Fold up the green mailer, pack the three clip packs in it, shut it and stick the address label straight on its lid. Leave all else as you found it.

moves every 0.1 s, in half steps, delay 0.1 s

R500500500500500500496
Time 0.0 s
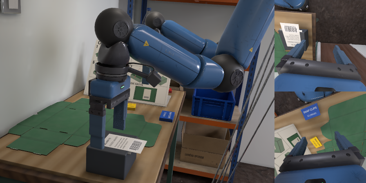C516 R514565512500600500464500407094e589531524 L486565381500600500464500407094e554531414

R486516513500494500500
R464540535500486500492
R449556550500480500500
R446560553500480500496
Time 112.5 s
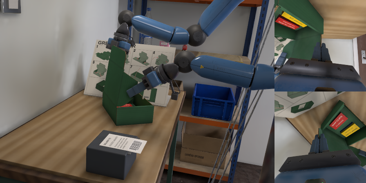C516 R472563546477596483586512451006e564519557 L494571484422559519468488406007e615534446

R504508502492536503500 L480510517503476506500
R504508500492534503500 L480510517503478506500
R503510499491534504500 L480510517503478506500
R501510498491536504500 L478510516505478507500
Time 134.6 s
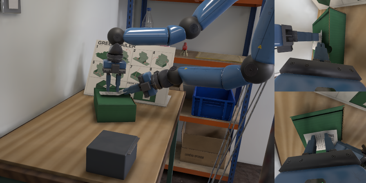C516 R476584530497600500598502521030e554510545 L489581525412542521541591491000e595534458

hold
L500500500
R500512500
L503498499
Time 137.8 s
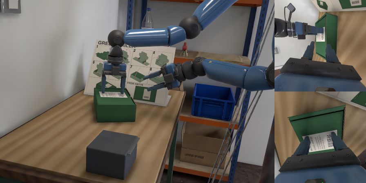C516 R476585530497600499598503521072e554510545 L511570520412542521541591490040e609535443

hold
hold
hold
hold
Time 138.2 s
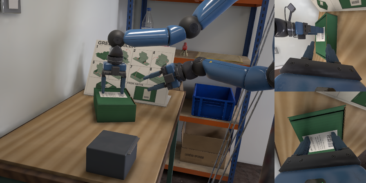C516 R476585530497600500598503521072e554510545 L511570519412542521541591490040e609535443

hold
L496502500
hold
hold
hold
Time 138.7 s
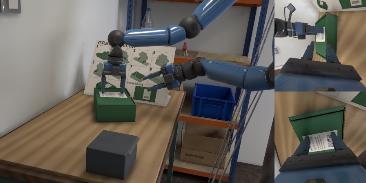C516 R476585530497600500598503521072e554510545 L511570519412542521541591490040e609535443

R517482498
R534452495
R541432494
R543430495
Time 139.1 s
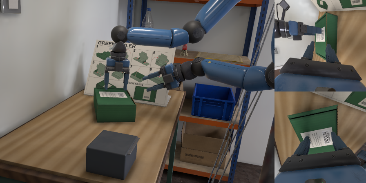C516 R480579530497600499598503521072e559515545 L510570519412542521541591490040e609535443

R543430495
R539436495
R523460499
R507486499
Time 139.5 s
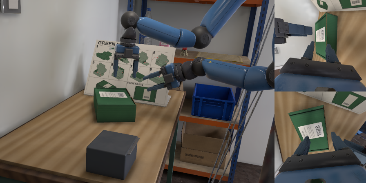C516 R488565529496600499598504521072e567520546 L511570519412542521541591490040e609535443

hold
hold
hold
hold
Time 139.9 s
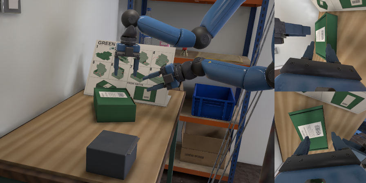C516 R489564529497600500598503521072e567520546 L511570519412542521541591490040e609535443

hold
hold
hold
hold
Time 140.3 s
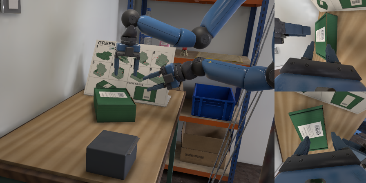C516 R489564529497600500598503521072e567520546 L511570519412542521541591490040e609535443

hold
hold
hold
hold
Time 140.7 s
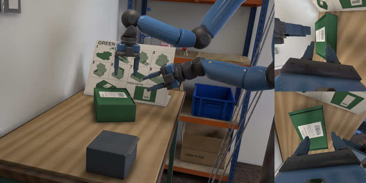C516 R489564529497600500598503521072e567520546 L511570519412542521541591490040e609535443

done
